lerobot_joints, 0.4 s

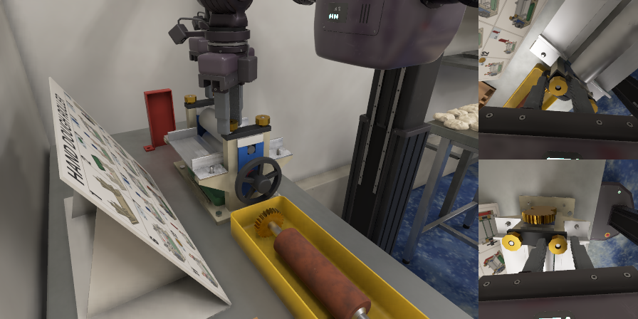R joints 132 30 -128 122 -59 22 -101, 403 -123 198, 0 0 -100, -99 -13 0, 37. L joints 117 22 -115 101 -71 21 113, 472 76 198, 0 1 -100, -81 -58 0, 37. Torso joints 785. Base. Camera 696 526 391, -42 -78 -47, -88 48 -1
{"right_j1.pos": 131.8, "right_j2.pos": 29.7, "right_j3.pos": -128.1, "right_j4.pos": 122.0, "right_j5.pos": -58.9, "right_j6.pos": 22.3, "right_j7.pos": -101.3, "right_grip.pos": 33, "left_j1.pos": 116.7, "left_j2.pos": 21.9, "left_j3.pos": -115.0, "left_j4.pos": 100.9, "left_j5.pos": -71.4, "left_j6.pos": 21.2, "left_j7.pos": 112.5, "left_grip.pos": 33, "t1.pos": 785.3, "forward.pos": 0.0, "left.pos": 0.0, "turn_left.pos": 0.0}

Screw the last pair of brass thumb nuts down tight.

{"right_j1.pos": 132.4, "right_j2.pos": 29.3, "right_j3.pos": -129.1, "right_j4.pos": 122.0, "right_j5.pos": -57.8, "right_j6.pos": 22.6, "right_j7.pos": -147.5, "right_grip.pos": 19, "left_j1.pos": 114.6, "left_j2.pos": 22.8, "left_j3.pos": -112.5, "left_j4.pos": 100.6, "left_j5.pos": -73.7, "left_j6.pos": 19.4, "left_j7.pos": 157.4, "left_grip.pos": 19, "t1.pos": 786.3, "forward.pos": 0.0, "left.pos": -0.1, "turn_left.pos": 0.0}
